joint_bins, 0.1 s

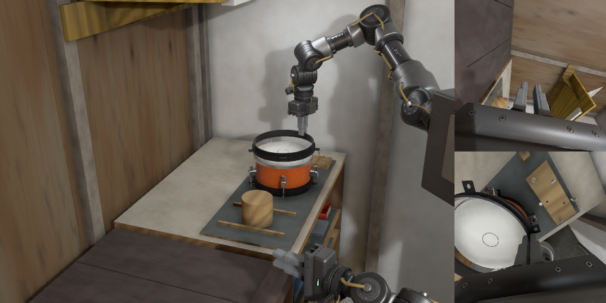R joints 25 124 -55 102 -59 25 -26, 196 -712 179, 0 0 -100, -93 -37 0, 3. L joints 45 24 -53 100 -17 -9 142, 618 -36 190, 51 -86 -2, 1 -1 100, 14. Torso joints 690. Camera 1016 765 821, -31 -87 -39, -94 35 -3

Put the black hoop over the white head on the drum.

128 128 127 128 128 128 128 0 128 128 128 128 128 128 128 31 128
